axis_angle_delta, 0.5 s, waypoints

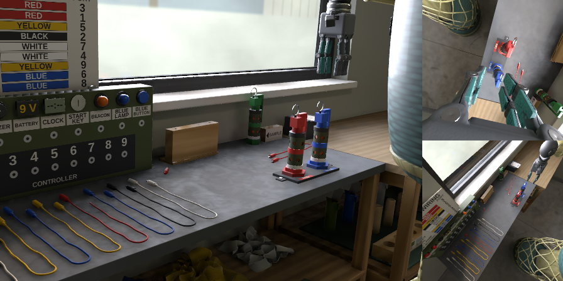R 480 -498 311, 0 1 -100, 98 -20 0, 40. Base. Camera 5 784 423, 54 -80 -24, -82 -57 5

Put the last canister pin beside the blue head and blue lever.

done
